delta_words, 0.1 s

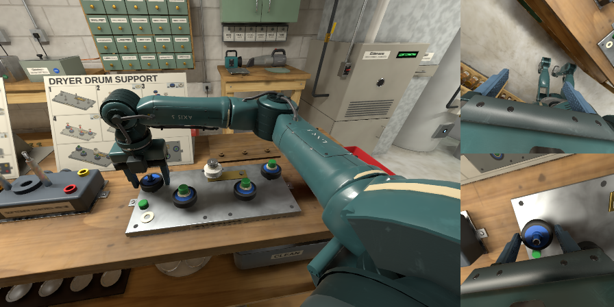R -208 333 356, -2 99 11, 99 1 16, 68. L -385 80 -25, 0 100 -1, 80 1 60, 110. Base. Head -37 34. Camera 382, 0 56 83, 100 0 0

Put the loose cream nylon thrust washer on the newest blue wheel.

R up 13 L right 0 B500500500 E500500
